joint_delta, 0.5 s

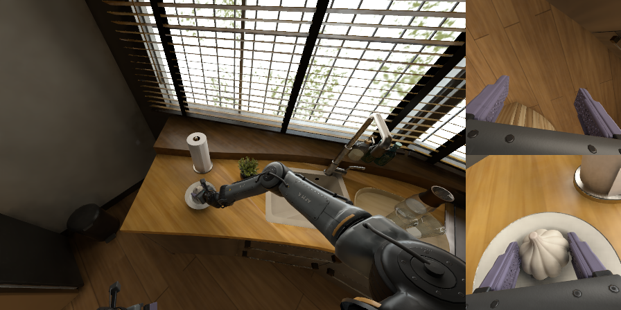R joints 64 24 -124 57 6 -29 -64, 689 -215 939, 80 5 -60, 6 -100 0, 67. L joints -5 -1 -3 107 17 -100 140, 404 230 982, 3 -7 -100, -44 -90 5, 94. Torso joints 647. Base. Head -43 49. Camera 217 -53 1778, 48 -45 -75, -68 -73 0

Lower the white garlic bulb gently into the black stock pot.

R525514491535489488509494 L501500499499500500501500 B500500500
